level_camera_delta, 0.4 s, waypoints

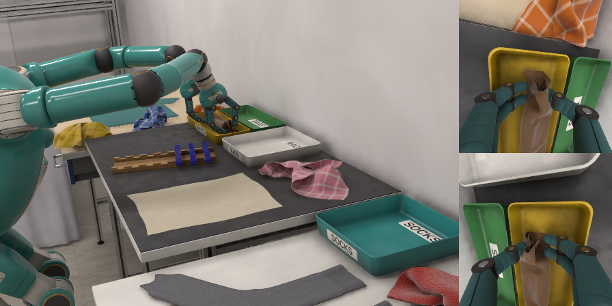R -41 458 1737, 35 93 15, -85 38 -36, 27, tips 0 -23 145, 12 21 147, -12 21 146. L -116 463 1923, 35 93 15, 85 -38 36, 26, tips 0 23 146, 12 -21 147, -12 -21 146. Base. Camera 498, -2 30 95, 100 8 0

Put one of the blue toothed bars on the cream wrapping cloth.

R495416485500500500501t500499500i500500500m500500500 L486416507500500500501t500500500i500500500m500500500
